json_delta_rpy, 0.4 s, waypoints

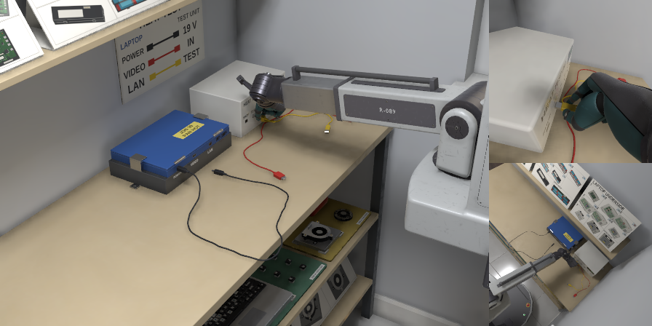R 764 -221 57, 46 -8 -88, -15 -99 1, 0, tips 14 38 121, 16 62 122, 7 33 70, -8 28 64, -17 31 56. Base. Camera -300 1497 1074, 47 -72 -51, -84 -54 -2

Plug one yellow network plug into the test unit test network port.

{"arm": {"position": {"x": 4.7, "y": 0.8, "z": 0.2}, "rotation": {"roll": 0.3, "pitch": 0.2, "yaw": -0.2}, "thumb": {"thumb_x": 5.8, "thumb_y": 31.1, "thumb_z": -18.0}, "index": {"index_x": 6.8, "index_y": -34.4, "index_z": -15.4}, "middle": {"middle_x": 0.0, "middle_y": 0.0, "middle_z": 0.4}, "ring": {"ring_x": -0.2, "ring_y": 0.1, "ring_z": -1.3}, "little": {"little_x": 0.7, "little_y": 0.0, "little_z": 0.7}}}
